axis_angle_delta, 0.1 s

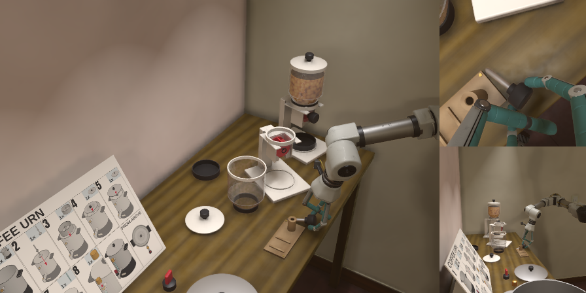R 360 -575 30, 21 -25 -95, -96 13 -25, 59, tips 0 53 155, 24 13 202, -24 12 202. Base. Camera 513 465 986, 9 -82 -56, -99 -11 -1

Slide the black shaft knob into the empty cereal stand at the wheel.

position: 0.0 0.0 -0.1; gripper: 4.2; thumb: 0.0 0.0 0.0; index: -1.2 -0.5 0.1; middle: 1.2 -0.4 0.1
